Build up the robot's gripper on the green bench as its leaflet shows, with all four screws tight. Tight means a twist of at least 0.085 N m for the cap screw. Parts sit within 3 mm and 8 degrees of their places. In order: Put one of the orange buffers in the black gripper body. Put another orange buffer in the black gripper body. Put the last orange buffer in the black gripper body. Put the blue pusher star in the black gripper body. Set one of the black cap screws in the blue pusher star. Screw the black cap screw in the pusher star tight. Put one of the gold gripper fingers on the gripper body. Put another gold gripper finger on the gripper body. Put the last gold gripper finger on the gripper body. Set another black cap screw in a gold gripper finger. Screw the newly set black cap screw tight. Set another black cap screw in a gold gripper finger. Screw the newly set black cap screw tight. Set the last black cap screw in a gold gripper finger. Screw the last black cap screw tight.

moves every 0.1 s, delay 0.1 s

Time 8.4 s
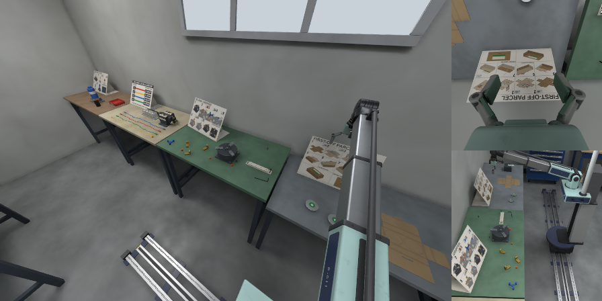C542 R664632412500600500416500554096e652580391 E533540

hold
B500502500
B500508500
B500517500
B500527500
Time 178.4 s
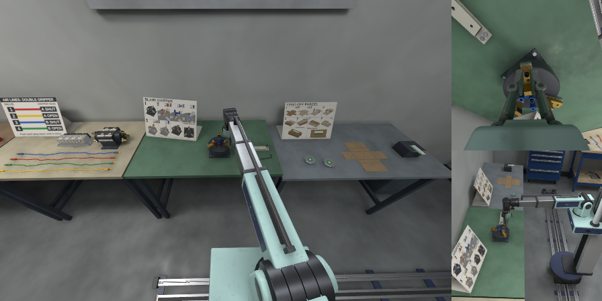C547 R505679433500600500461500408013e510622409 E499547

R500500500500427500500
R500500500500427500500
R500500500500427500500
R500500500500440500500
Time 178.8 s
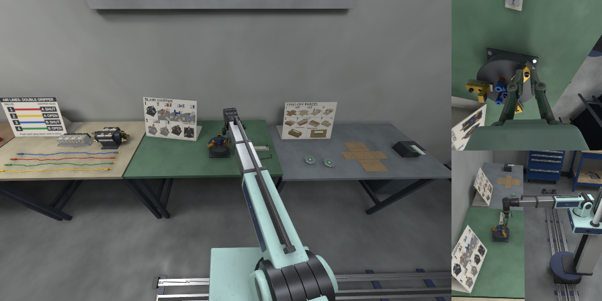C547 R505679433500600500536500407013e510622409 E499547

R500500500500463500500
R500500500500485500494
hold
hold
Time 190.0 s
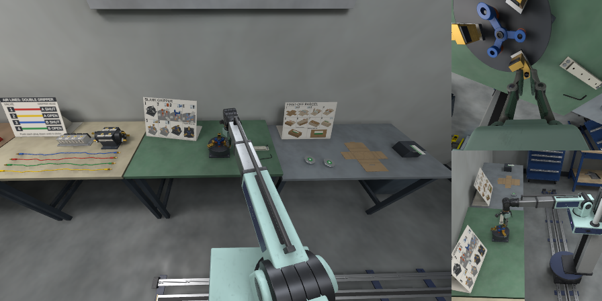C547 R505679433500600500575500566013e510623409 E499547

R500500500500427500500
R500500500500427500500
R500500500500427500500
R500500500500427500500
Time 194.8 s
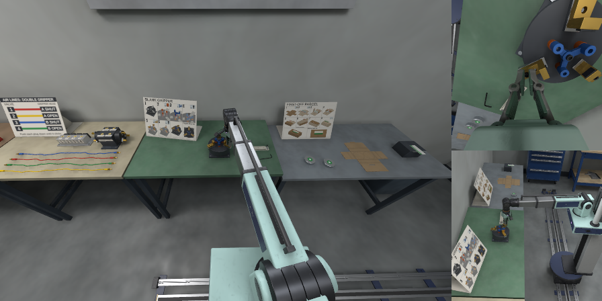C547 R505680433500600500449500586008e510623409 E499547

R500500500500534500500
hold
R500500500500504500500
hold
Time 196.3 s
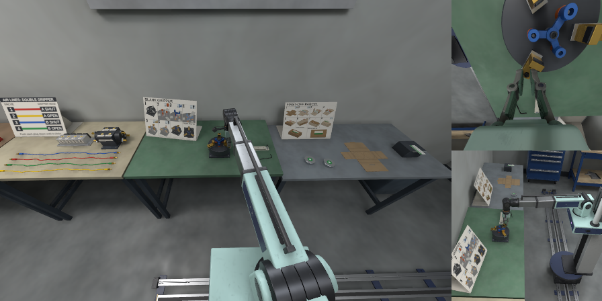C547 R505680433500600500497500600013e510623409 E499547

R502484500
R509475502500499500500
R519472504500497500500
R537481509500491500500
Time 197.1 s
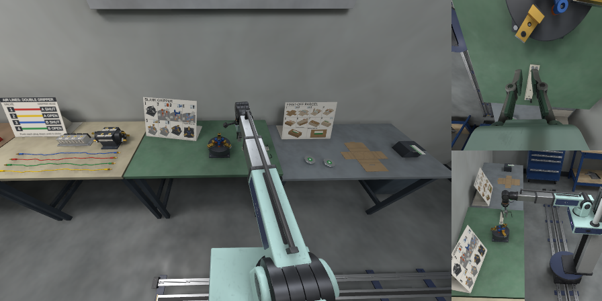C547 R526671437500600500476500597022e528616412 E499547

R566521516500472499500
R566521516500471499500
R565521515500471499500
R565521515500473500500
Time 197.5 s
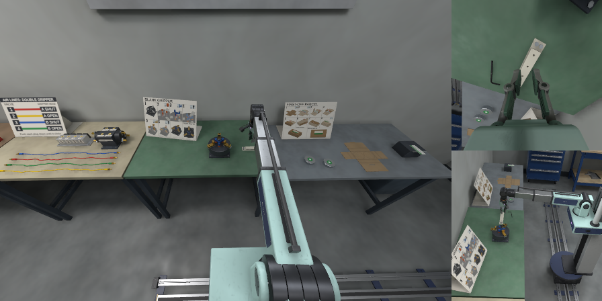C547 R550680444500600500443500582022e549624419 E499547

R564521515500476500500
R558521514500480500500
R549521511500485499500
R536518508500491499500
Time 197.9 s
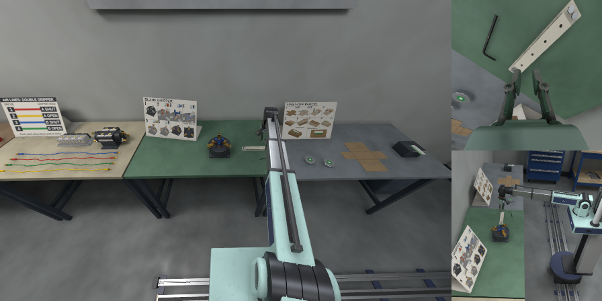C547 R569687449499600500425499567022e564628423 E499547

R525515506
R514511503
hold
hold
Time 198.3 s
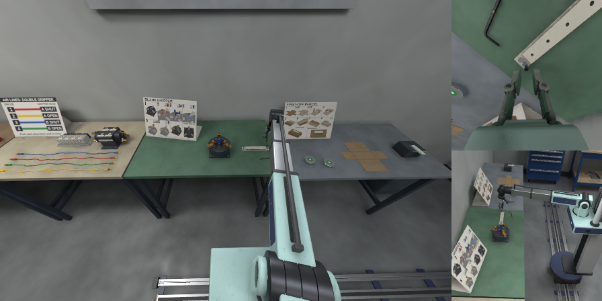C547 R577691449500600500423500564022e572632424 E499547

hold
hold
R500507501
R500514501
R500517501
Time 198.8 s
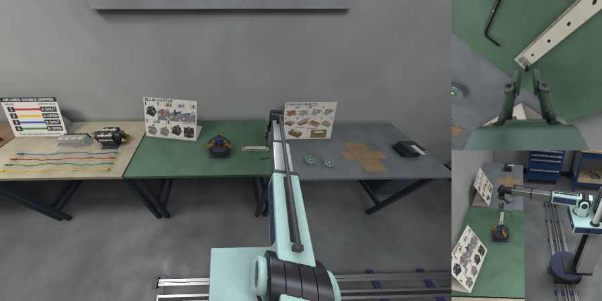C547 R577693451500600500422500563022e573634426 E499547

R500514500
R500508500
hold
R500501500
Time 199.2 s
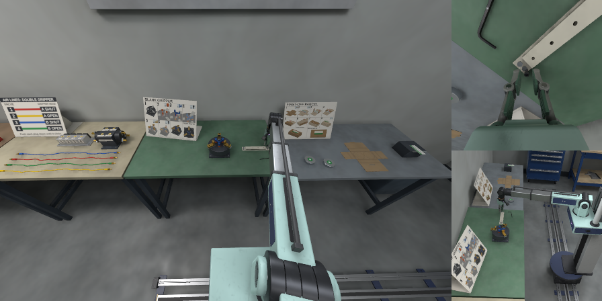C547 R577698451500600500422500563022e573639426 E499547

hold
hold
R500500500500500500485
hold
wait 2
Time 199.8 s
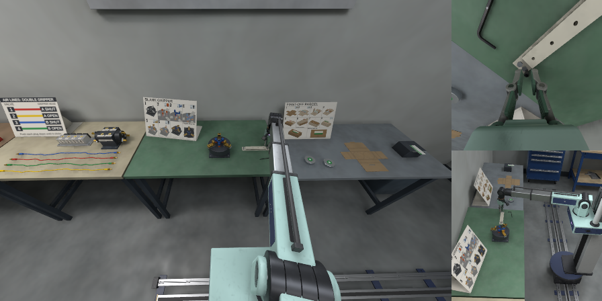C547 R577698451500600500422500563009e573639426 E499547

hold
R500500500500500500497
hold
hold
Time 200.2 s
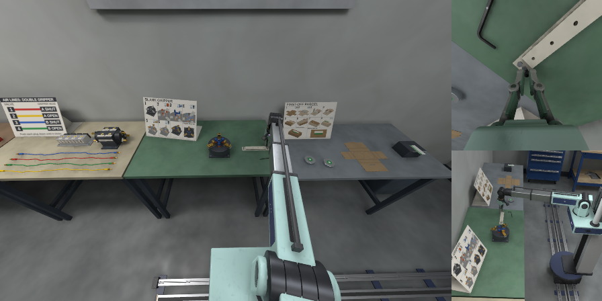C547 R577698451500600500422500563009e573639426 E499547

R500491500
R498482499500499500500
R489470498500492500500
R477464496500483500500
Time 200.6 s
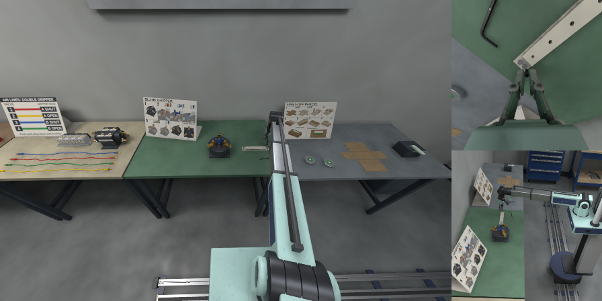C547 R576693449500600500422500563009e572635424 E499547

R460463494500468500500
R447467491500455500500
R440474490500445500500
R440479489500441500500
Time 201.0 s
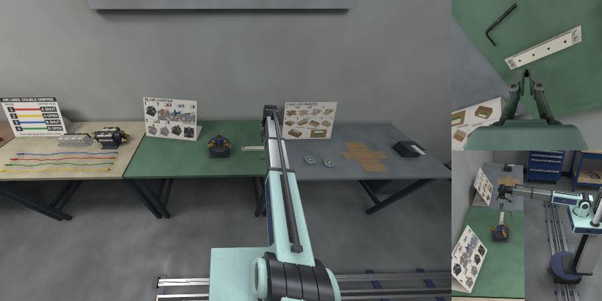C547 R560681448500600500402500518009e558624423 E499547

R443483490500439500500
R445485491500438500500
R447487491499437500500
R449487492499437500500
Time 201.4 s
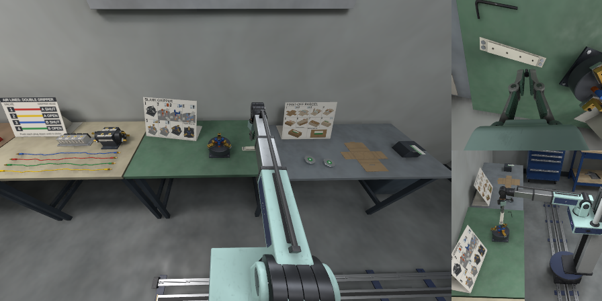C547 R541675445500600500415501447009e541619419 E499547

R451487492499437500500
R452487492500438501500
R452487492500438501500
R452488492500438501500
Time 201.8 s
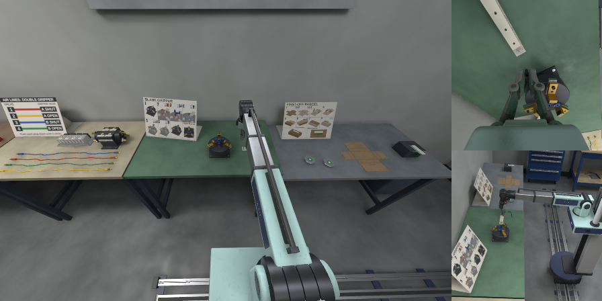C547 R524671442500600500474500403009e526615417 E499547

R452487492500437500500
R451487492500437500500
R450486491500437500500
R449487491500438500500
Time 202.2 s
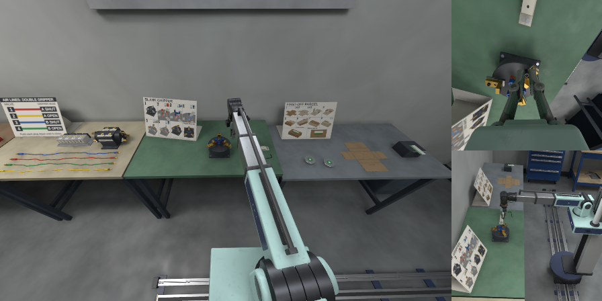C547 R508665438500600500537500407009e514611414 E499547

R446487491500438500500
R443487491500438500500
R438492490500439500500
R437499489499442500500
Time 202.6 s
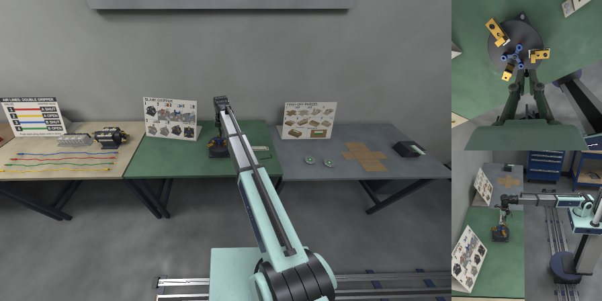C547 R487662435500600501594500467009e494607411 E499547

R446514490499452500500
R461526493499464500500
R478530496500479501500
R490527499
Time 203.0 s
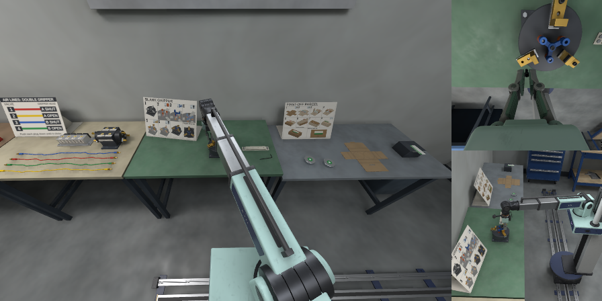C547 R472669432501600500599499515009e481613409 E499547

R497516500
hold
hold
hold
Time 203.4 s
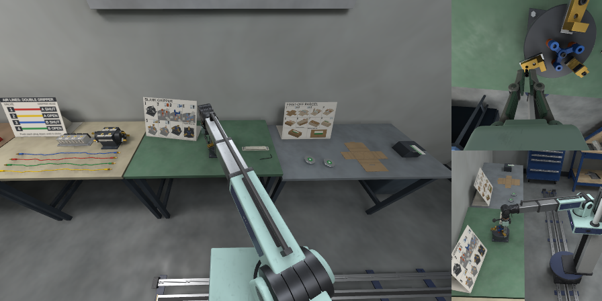C547 R470671432500600500599500516009e479615409 E499547

hold
R501502500
R501505501
R501507501
R500507501
R500506500
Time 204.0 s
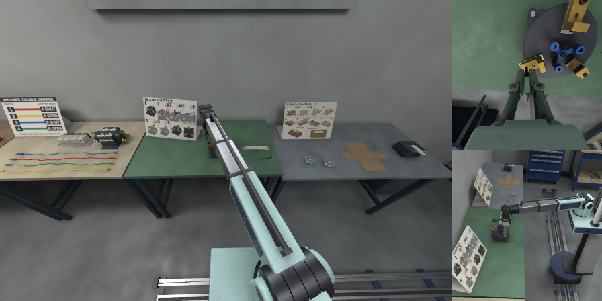C547 R471674433500600500599500517009e481618409 E499547

R500505500
R500505500
R500505500
R500506500
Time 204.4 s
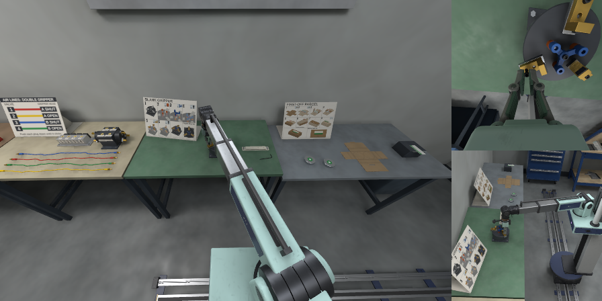C547 R471676433500600500599500517009e481620409 E499547

R500506500
R500506500
R500505500
R500504500
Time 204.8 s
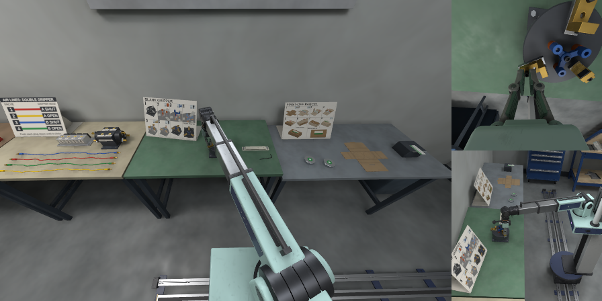C547 R471678433500600500599500517009e481622409 E499547

R500500500
R501500500
hold
hold
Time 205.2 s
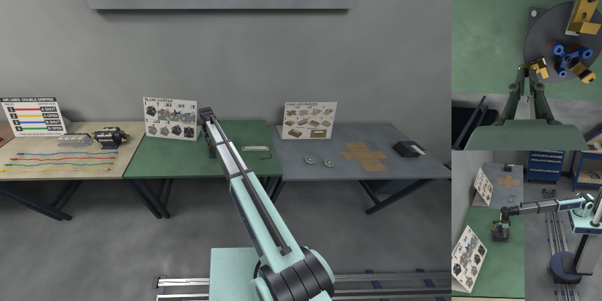C547 R471678433500600500598500517009e480622410 E499547

hold
hold
hold
R502501500
R502503500
R502503500500500499500
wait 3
R502504500
